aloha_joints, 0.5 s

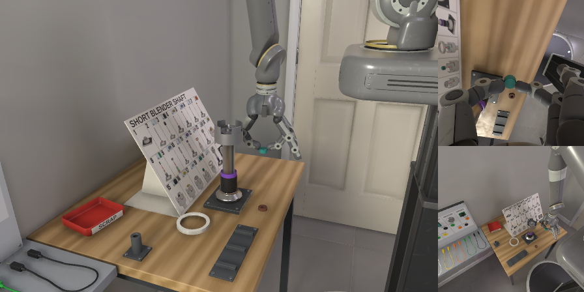R joints -5 47 -21 138 -71 -18 -119, 368 -91 912, 0 0 -100, -99 -17 0, 17, tips 0 -23 158, 30 95 176, 0 17 161, -30 101 174. Torso joints 948. Base. Camera 142 885 1326, 33 -86 -38, -94 -35 -1
[-0.093, 0.826, -0.367, 2.414, -1.247, -0.318, -2.078, 0.11, 0.000, -0.023, 0.158, 0.030, 0.095, 0.176, 0.000, 0.017, 0.161, -0.030, 0.101, 0.174, 0.948, 0.000, 0.000, 0.000]

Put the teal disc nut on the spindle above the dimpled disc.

[-0.435, 0.603, -0.655, 2.436, -1.943, -0.467, -1.226, 0.01, 0.000, -0.018, 0.157, 0.030, 0.094, 0.176, 0.000, 0.010, 0.157, -0.030, 0.099, 0.175, 0.949, 0.000, 0.000, 0.000]
